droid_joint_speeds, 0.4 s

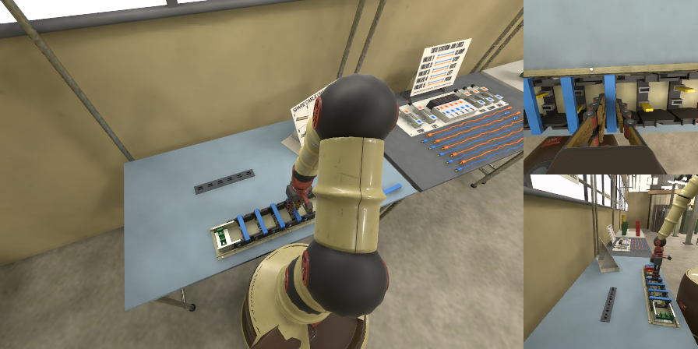R joints 40 -5 48 117 1 20 -27, 296 -224 888, 1 0 -100, -25 -97 0, 19. Torso joints 249. Base. Camera 33 146 1732, 48 -35 -81, -59 -81 0

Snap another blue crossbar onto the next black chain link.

[-0.01, 0.03, 0.02, -0.02, -0.01, -0.03, 0.01, 0.92, -0.001, 0.000, 0.000, 0.000]
